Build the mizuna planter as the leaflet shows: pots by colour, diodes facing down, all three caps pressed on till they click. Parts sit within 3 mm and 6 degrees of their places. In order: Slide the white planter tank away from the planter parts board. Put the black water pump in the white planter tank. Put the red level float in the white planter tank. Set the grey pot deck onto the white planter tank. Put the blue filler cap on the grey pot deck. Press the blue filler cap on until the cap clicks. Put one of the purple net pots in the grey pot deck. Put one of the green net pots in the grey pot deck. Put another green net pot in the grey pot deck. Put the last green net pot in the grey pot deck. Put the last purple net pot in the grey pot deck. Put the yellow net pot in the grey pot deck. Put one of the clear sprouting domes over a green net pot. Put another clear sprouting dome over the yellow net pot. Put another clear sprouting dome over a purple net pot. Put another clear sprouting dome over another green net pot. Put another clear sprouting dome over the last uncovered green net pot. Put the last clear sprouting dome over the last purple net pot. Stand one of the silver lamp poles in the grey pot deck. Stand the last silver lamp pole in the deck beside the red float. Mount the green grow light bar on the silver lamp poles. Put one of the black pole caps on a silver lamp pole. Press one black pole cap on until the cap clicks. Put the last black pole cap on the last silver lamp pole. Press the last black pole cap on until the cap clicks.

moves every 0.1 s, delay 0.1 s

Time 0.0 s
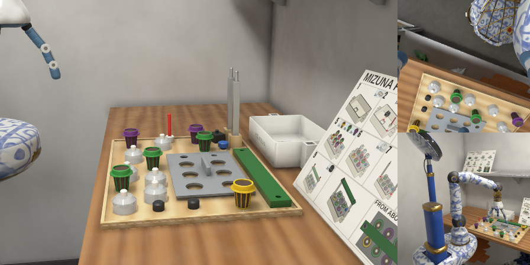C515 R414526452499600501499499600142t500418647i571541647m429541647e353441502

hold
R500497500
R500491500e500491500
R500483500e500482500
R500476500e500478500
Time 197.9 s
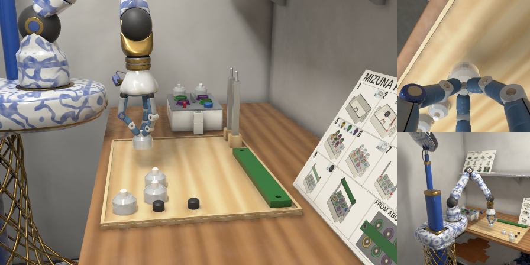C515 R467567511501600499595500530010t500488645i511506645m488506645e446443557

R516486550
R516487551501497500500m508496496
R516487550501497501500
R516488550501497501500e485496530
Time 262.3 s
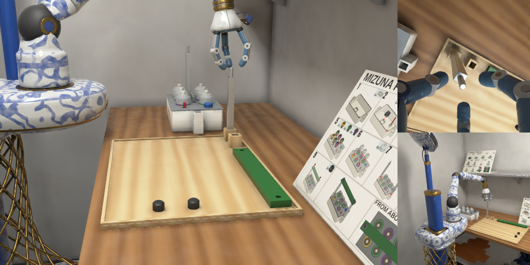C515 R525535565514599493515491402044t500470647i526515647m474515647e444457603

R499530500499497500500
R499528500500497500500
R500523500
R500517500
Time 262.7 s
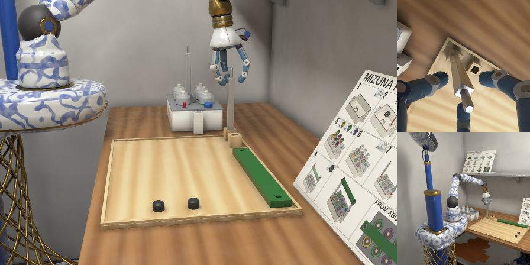C515 R525547565515599493519490402044t500470647i526515647m474515647e447461605

R500512500
R500508500
R500504500
hold
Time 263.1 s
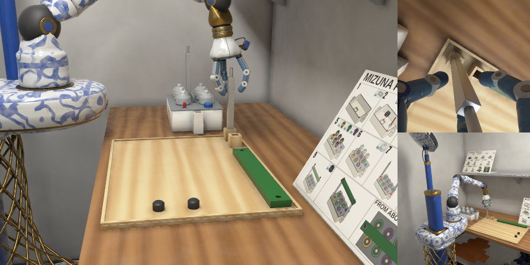C515 R525553565515599493519490402044t500470647i526515647m474515647e448463605

hold
Rt500503500i497498500m503498500
Rt500505500i495497500m505497500
hold
Rt500505500i495497500m505497500
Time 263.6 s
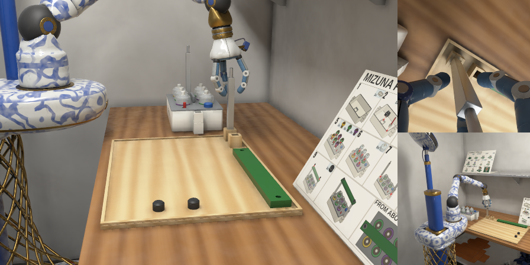C515 R525553565515599493519490402038t500473647i523513647m477513647e448463605

Rt500505500i495497500m505497500
Rt500505500i495497500m505497500
Rt500505500i495497500m505497500
Rt500505500i495497500m505497500
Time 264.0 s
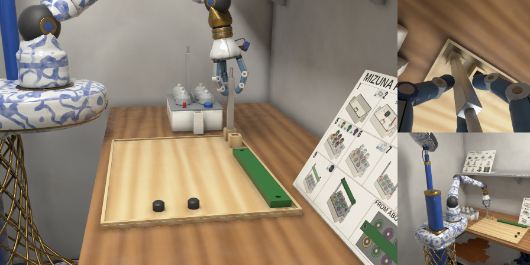C515 R525553565515599493519490402025t500479647i518510647m482510647e448463605

Rt500505500i495497500m505497500
Rt500505500i499499500m501500500
Rt500503498i494497497m506497497
Rt500508496i488493493m512493493
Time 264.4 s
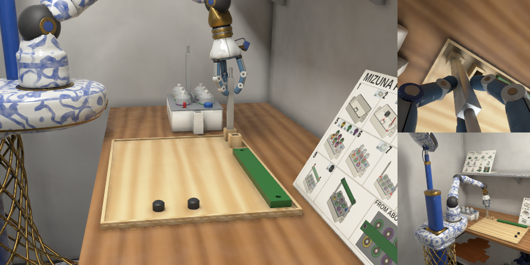C515 R525553565515599493519490402020t500483647i516509648m484509648e448463605

Rt500512493i481490488m519488488
Rt500513493
Rm519490489
Rt500512494i483492490
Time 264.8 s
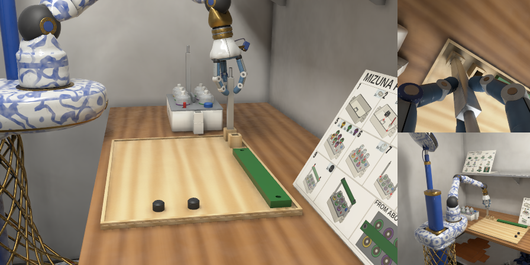C515 R525553565515599493519490402016t500484646i514507646m485508646e448463605

hold
hold
R500492500
R500484500
R499475500e493492501
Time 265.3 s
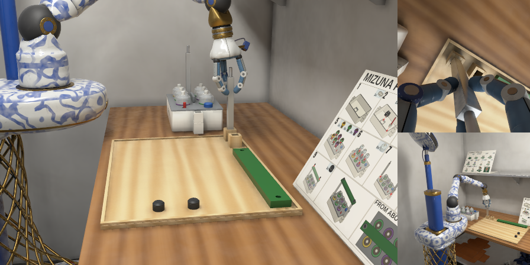C515 R525552565515599493519490402016t500484646i514507646m485508646e448462605

R498468501e490490501
R492461507e482483502
R485458515501501499500e474479505
R476461523i482493490
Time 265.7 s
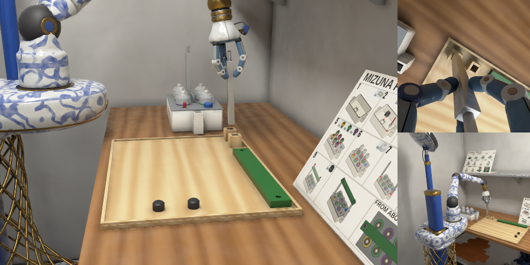C515 R523539566515599493519490402016t500484646i514507646m485508646e443457605

R470468529501501500500
R467475533502502500500
R466481533502502500500
R469490530501501500500e464492512
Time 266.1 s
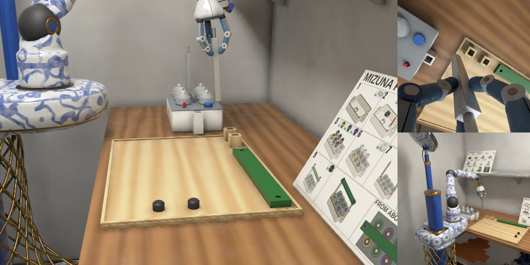C515 R512525577518598495517492402016t500484646i513508646m485508646e426448609

R475499525501501500500
R485508516
R492512508
R497508503
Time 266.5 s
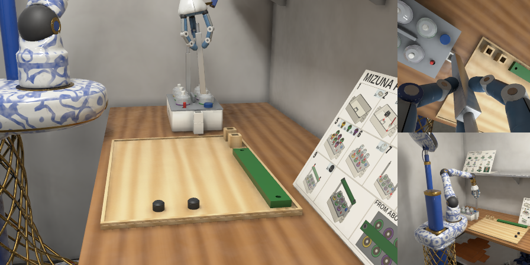C515 R501524588519598496516493401016t500484646i513508646m485508646e414445613

R499503501500500501500
hold
hold
R499505500499498502500
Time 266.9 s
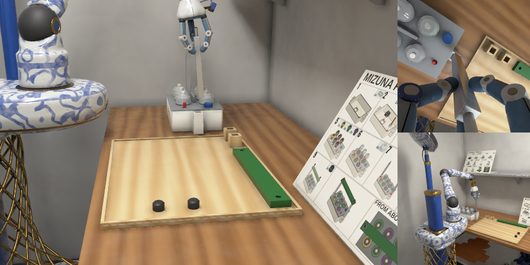C515 R501526588518598496516493401016t500484646i513508646m485508646e414446614

R498510501498497503500
R499513500498496503500
R499513500498496503500i482494491
R500511500
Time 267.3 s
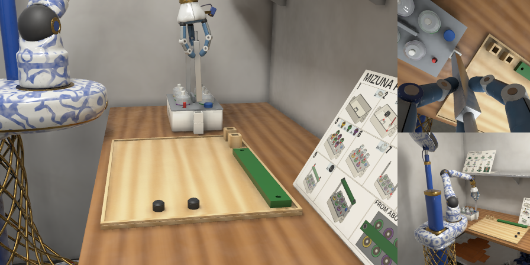C515 R500530589514599495520492402016t500484646i513508646m485508646e416447614

R500508500
R500504500
hold
hold
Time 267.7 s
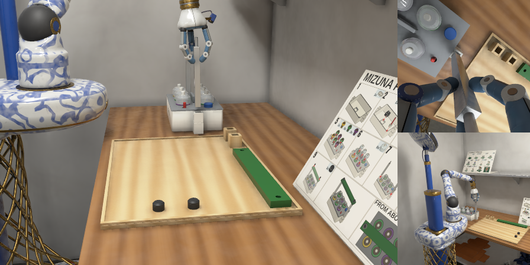C515 R500533589513599494522491403016t500484645i513508646m485508646e417448615

hold
R500502500
R501505500
R501506500
R501506500
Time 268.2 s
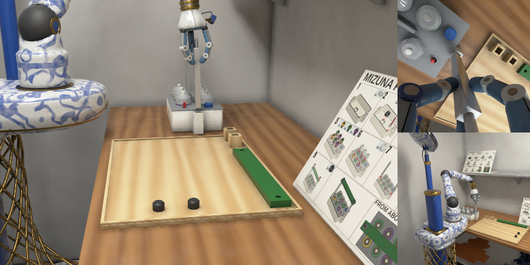C515 R500535589513599494522491403016t500484645i513508646m485508646e418449615

R500506499t500511495m520491489
R500506499500500499500
R500506500
R500506501
